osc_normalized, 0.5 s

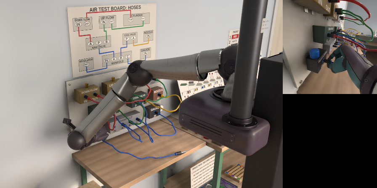R 629 170 951, 60 -31 -73, 1 -92 39, 0, tips 11 38 123, 15 61 126, 6 45 64, -10 42 57, -22 41 52. Base. Camera -404 790 1604, 71 -62 -35, -66 -75 0

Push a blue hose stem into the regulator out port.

[0.026, 0.001, -0.003, 0.000, 0.000, 0.000, 1.00, 0.001, 0.025, -0.025, 0.005, -0.018, -0.024, 0.000, 0.003, -0.006, -0.002, 0.006, -0.004, -0.003, 0.008, -0.007, 0.000, 0.000, 0.000]
